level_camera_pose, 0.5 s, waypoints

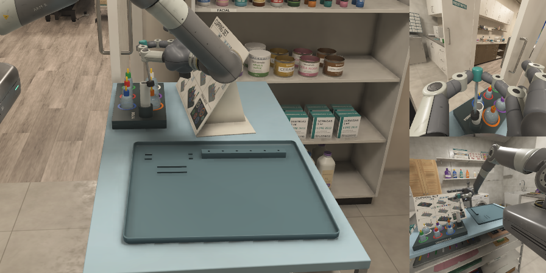R -152 437 1392, -79 3 61, 61 -7 79, 14, tips 0 -21 175, 30 95 175, 0 17 177, -30 101 174. Base. Camera 703, 1 46 89, 100 -3 0
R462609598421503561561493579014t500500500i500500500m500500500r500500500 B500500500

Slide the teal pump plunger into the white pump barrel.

R461608604426488566566499575000t500520492m500470485r500506495
